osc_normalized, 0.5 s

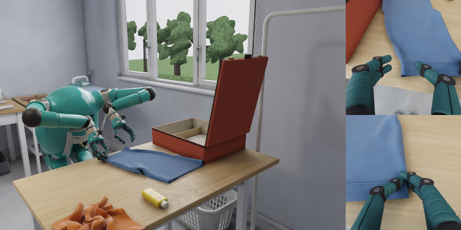R 538 -98 31, 71 -2 -71, 4 -100 6, 0, tips 0 -4 146, 12 -2 145, -12 9 148. L 508 86 73, 71 2 -70, 2 -100 -1, 50, tips 0 34 145, 12 -33 147, -12 -33 147. Base. Camera 1789 -892 624, -66 71 -25, 73 68 -1

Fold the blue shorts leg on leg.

[0.000, 0.000, 0.000, 0.000, 0.000, 0.000, 1.00, 0.000, 0.000, 0.000, 0.000, 0.000, 0.000, 0.000, 0.000, 0.000, 0.045, -0.033, -0.027, 0.019, 0.023, -0.079, 0.02, 0.000, 0.037, 0.000, 0.000, -0.037, 0.000, 0.000, -0.037, 0.000, 0.000, 0.000, 0.000]
